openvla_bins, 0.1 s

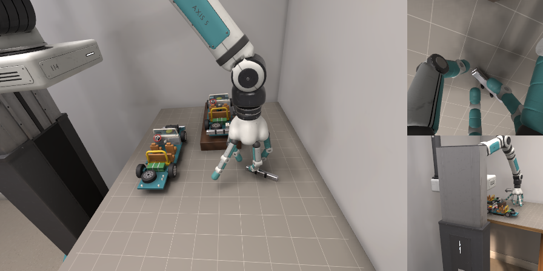R 127 73 545, 11 83 55, 77 28 -58, 36, tips 0 -26 147, 113 -37 129, 16 21 146, -16 21 147, -109 -35 133. Base. Camera 406, -11 -83 -55

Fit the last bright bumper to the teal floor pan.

130 128 126 130 146 140 60 128 128 128 128 128 128 128 128 128 128 128 128 129 128 129 128 128 128
